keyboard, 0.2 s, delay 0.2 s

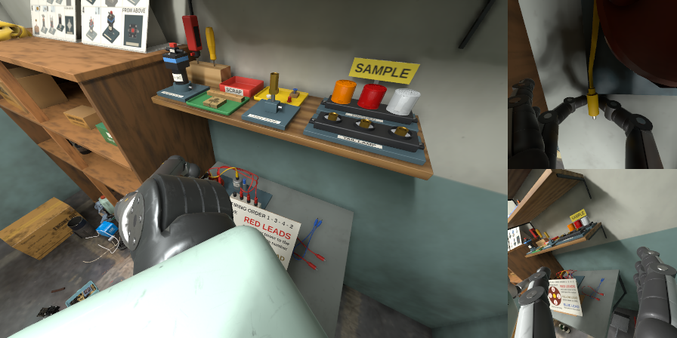R 419 234 -105, 3 7 100, 94 34 -5, 126, tips 0 -75 145, 23 74 147, 0 74 147, -23 74 147. L -309 791 618, -13 98 15, 79 20 -58, 12, tips 0 16 143, 23 -88 140, 0 -14 145, -23 -88 140. Base. Head 61 43. Camera 810, 0 68 73, 100 0 0

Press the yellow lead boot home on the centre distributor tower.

L> z8 thumb 0 2 0 ring 0 -1 -1
